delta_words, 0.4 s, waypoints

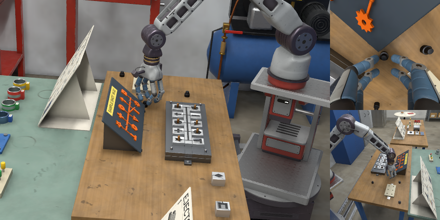R 14 939 1901, 0 100 0, -70 0 71, 26, tips 18 -20 147, 18 22 147, -18 22 147, -18 -22 147. Base. Camera 967, 4 46 89, 100 -8 0

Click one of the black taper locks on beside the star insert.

R down 4 tipaway 0 close 17t500510500i500492500m500492500r500508500 B500500500
